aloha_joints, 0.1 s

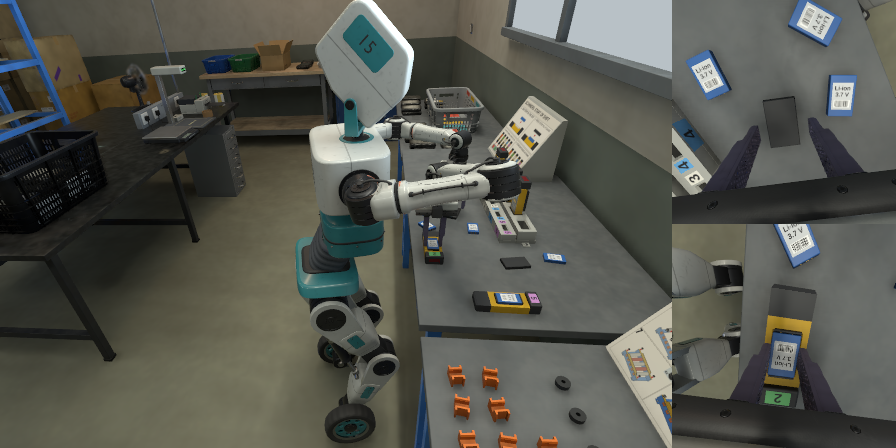R joints 104 18 -110 121 -87 70 24, 317 -39 856, 0 0 -100, 97 -25 0, 37. L joints 80 40 -81 98 -97 93 -68, 475 182 869, 0 -1 -100, -82 57 0, 68. Torso joints 327. Base. Camera -91 -1031 1595, 7 85 -53, 99 -12 -6
[1.400, 0.700, -1.418, 1.714, -1.689, 1.625, -1.178, 0.53, 1.807, 0.322, -1.917, 2.107, -1.510, 1.227, 0.419, 0.29, 0.327, 0.000, 0.000, 0.000]

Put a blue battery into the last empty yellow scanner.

[1.394, 0.698, -1.421, 1.710, -1.695, 1.618, -1.180, 0.53, 1.808, 0.321, -1.918, 2.108, -1.510, 1.227, 0.420, 0.00, 0.327, 0.000, 0.000, 0.000]
